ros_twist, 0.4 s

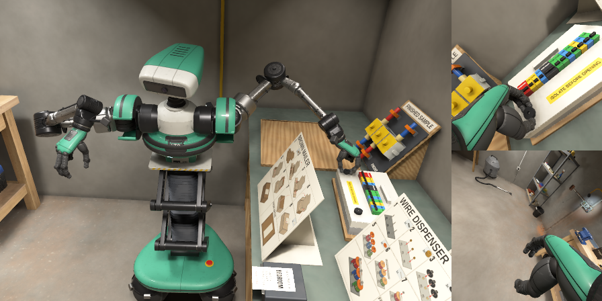R 405 -293 208, 0 1 -100, 83 -56 0, 55, tips 15 12 124, 24 82 125, 6 82 125, -10 41 66, -21 39 60. L 189 704 101, 1 -1 -100, -19 -98 1, 19, tips 17 -32 124, 24 -67 126, 6 -64 125, -10 -43 56, -22 -42 51. Base. Camera 1343 206 826, -87 0 -49, -1 100 3

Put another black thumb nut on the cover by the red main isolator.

right_twist: {linear: {x: 0.000, y: 0.000, z: 0.000}, angular: {x: 0.00, y: 0.00, z: 0.00}}
right_gripper: {position: 0.055}
right_thumb: {thumb_x: 0.000, thumb_y: 0.000, thumb_z: 0.000}
right_index: {index_x: 0.000, index_y: 0.000, index_z: 0.000}
right_middle: {middle_x: 0.000, middle_y: 0.000, middle_z: 0.000}
right_ring: {ring_x: 0.000, ring_y: 0.000, ring_z: 0.000}
right_little: {little_x: 0.000, little_y: 0.000, little_z: 0.000}
left_twist: {linear: {x: -0.005, y: 0.003, z: 0.003}, angular: {x: 0.01, y: -0.02, z: -1.54}}
left_gripper: {position: 0.004}
left_thumb: {thumb_x: -0.002, thumb_y: 0.003, thumb_z: 0.002}
left_index: {index_x: 0.002, index_y: -0.005, index_z: 0.001}
left_middle: {middle_x: 0.001, middle_y: 0.000, middle_z: -0.001}
left_ring: {ring_x: 0.000, ring_y: 0.000, ring_z: 0.000}
left_little: {little_x: 0.000, little_y: 0.000, little_z: 0.000}
cmd_vel: {linear: {x: 0.000, y: 0.000}, angular: {z: 0.000}}
